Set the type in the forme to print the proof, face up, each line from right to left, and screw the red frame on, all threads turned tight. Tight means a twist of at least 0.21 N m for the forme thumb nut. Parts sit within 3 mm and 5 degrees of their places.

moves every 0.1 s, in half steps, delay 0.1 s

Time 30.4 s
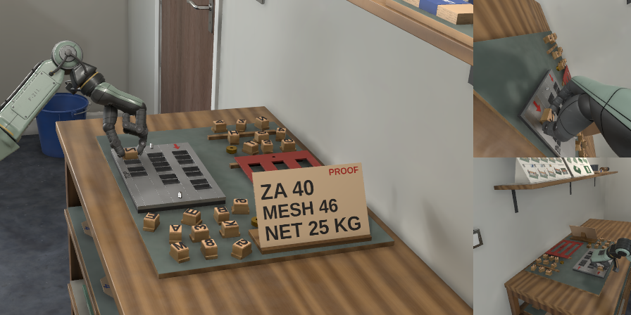C524 R443691684519587454595496531013t520533648i521577650m508554575r487552568e355685643

hold
Rt500499500i500501500
hold
R500498500t501496500i500503500
R500496500t500492500i499508500m500499505r500498504
R500492500t500491500i499510500m500498509r500497507
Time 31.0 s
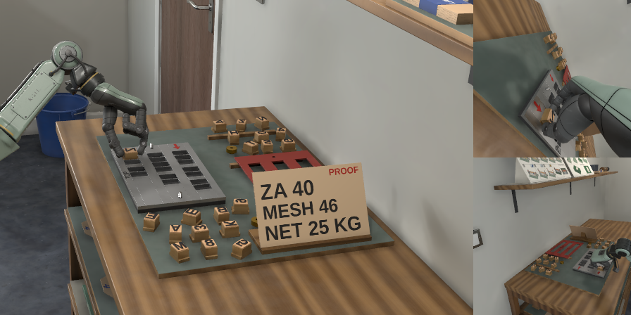C524 R443691684519587454595496531018t520530648i521580650m508554575r487552568e355685643

R500482500t500494500m500498509r500497508
R501474496502502500500t500498500m500500507r500499506
R506472485504508501500m499500505r500500505
R514476470508518503500r500500503
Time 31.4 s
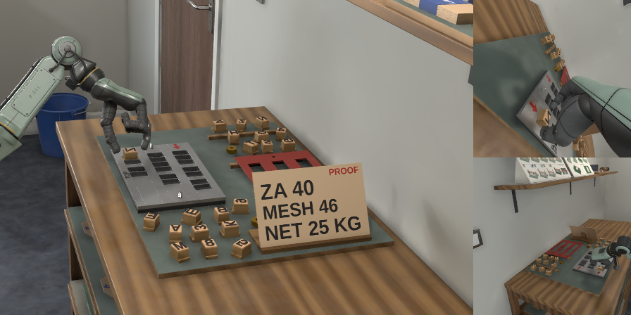C524 R444688683519587454595496531030t520522648i520589650m508552586r487549576e357685645

R523486446517532504500m500500502
R530494427523542505500
R533498417527548502500r500500501
R534500410528552500500
